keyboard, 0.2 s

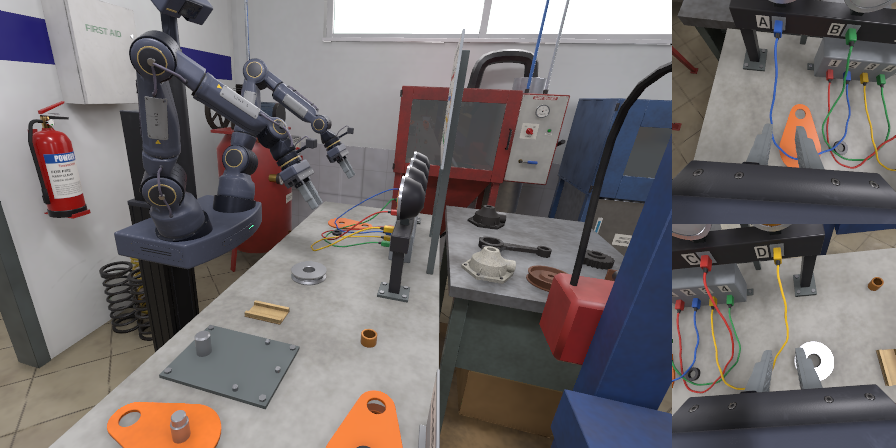R -45 291 925, 55 82 -16, -28 0 -96, 29. L 72 295 1333, 55 82 -16, -27 0 -96, 29. Base. Camera 490, 2 36 93, 100 -4 0

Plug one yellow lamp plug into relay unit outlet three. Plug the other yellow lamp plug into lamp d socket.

esc
